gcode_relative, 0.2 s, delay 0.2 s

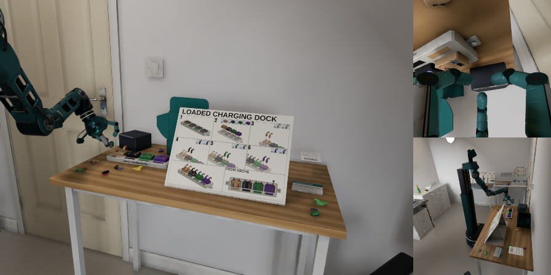R 609 32 76, 66 -16 -73, 65 61 45, 34, tips 0 -25 137, 22 13 137, -22 13 137. Base. Camera -416 -767 446, 91 31 -27, 33 -94 3

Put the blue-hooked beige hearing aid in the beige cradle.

G91 G1 X-14.1 Y4.2 Z-6.0 A-2.7 B7.5 C13.5 S33.8
